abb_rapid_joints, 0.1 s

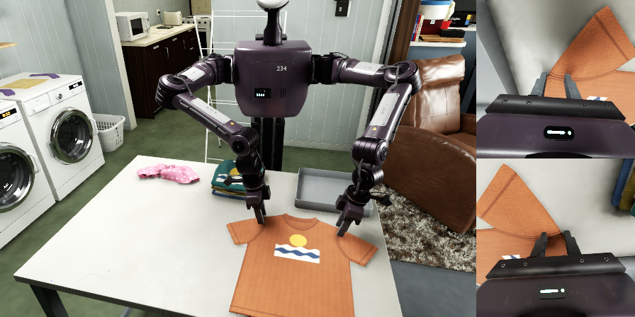R joints 92 23 -113 90 -56 4 78, 495 -34 819, 3 21 -98, -99 17 0, 35. L joints 100 37 -128 82 -51 22 -142, 543 218 818, -3 -21 -98, 99 -17 0, 35. Torso joints 704. Base. Camera 1294 -60 1513, -86 -5 -51, -5 100 -1
T_ROB_R: MoveAbsJ [91.7,23.2,-112.9,90.5,-55.7,4.0,77.6], vmax, fine, tool0;
T_ROB_R: g_MoveTo 34.8;
T_ROB_L: MoveAbsJ [100.0,37.2,-128.2,81.5,-51.2,21.9,-142.4], vmax, fine, tool0;
T_ROB_L: g_MoveTo 34.8;
Set_torso [704.4];
Set_base [0.0,0.0,0.0];

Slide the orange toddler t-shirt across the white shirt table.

T_ROB_R: MoveAbsJ [91.6,23.1,-112.9,90.5,-55.7,3.9,77.6], vmax, fine, tool0;
T_ROB_L: MoveAbsJ [99.5,37.1,-128.3,81.2,-50.8,21.7,-142.5], vmax, fine, tool0;
Set_base [-0.1,-0.1,0.0];
